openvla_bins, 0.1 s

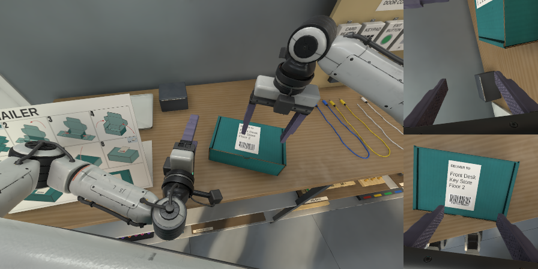R 179 -4 500, -3 61 79, 96 23 -14, 100. L -24 -7 523, 14 -64 76, -6 76 65, 90. Base. Head 10 52. Camera 554, 0 -62 -79

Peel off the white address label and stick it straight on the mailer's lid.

139 127 122 128 128 128 199 128 128 128 128 128 128 179 128 128 128 128 128
